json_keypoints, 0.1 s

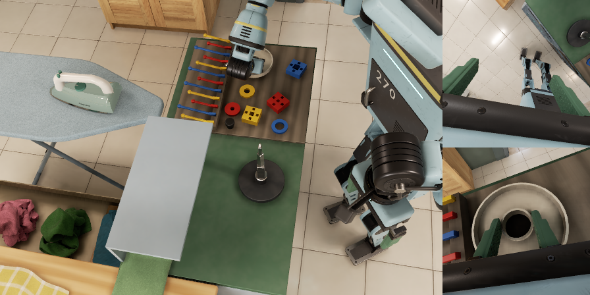R 297 -504 42, -48 -58 -66, -76 64 0, 46. L 402 312 518, 0 0 -100, 0 -100 0, 110. Base. Camera 698 519 1323, -10 -49 -87, -93 37 -10
{"right": {"points": [355.1, -434.7, 121.5, 322.6, -525.1, 42.4, 271.9, -482.4, 42.1]}, "left": {"points": [402.1, 312.2, 638.5, 401.8, 247.2, 518.4, 401.9, 377.2, 518.5]}, "base": [0.0, 0.0, 0.000]}

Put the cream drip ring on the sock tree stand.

{"right": {"points": [359.3, -415.9, 152.0, 316.8, -500.2, 72.8, 276.2, -460.5, 72.6]}, "left": {"points": [401.3, 312.4, 638.8, 401.2, 247.4, 518.8, 401.2, 377.4, 518.8]}, "base": [-0.1, 0.1, 0.000]}
